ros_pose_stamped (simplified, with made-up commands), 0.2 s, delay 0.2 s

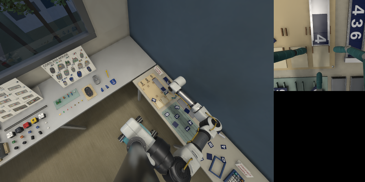R 535 57 55, 0 1 -100, 74 -67 0, 77, tips 0 -42 198, 40 23 200, -40 23 199. Base. Camera 21 35 1145, 26 25 -93, 69 -72 0
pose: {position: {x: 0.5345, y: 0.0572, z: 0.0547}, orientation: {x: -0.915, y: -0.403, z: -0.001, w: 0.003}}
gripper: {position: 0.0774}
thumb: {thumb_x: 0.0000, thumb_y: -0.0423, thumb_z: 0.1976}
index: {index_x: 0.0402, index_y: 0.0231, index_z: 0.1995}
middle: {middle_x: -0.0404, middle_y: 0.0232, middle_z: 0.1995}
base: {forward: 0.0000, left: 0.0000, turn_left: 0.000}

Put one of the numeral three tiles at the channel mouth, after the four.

pose: {position: {x: 0.5284, y: 0.0341, z: 0.0548}, orientation: {x: -0.920, y: -0.393, z: -0.002, w: 0.001}}
gripper: {position: 0.0475}
thumb: {thumb_x: 0.0000, thumb_y: -0.0304, thumb_z: 0.1686}
index: {index_x: 0.0259, index_y: 0.0154, index_z: 0.1681}
middle: {middle_x: -0.0260, middle_y: 0.0150, middle_z: 0.1681}
base: {forward: 0.0000, left: -0.0001, turn_left: 0.000}
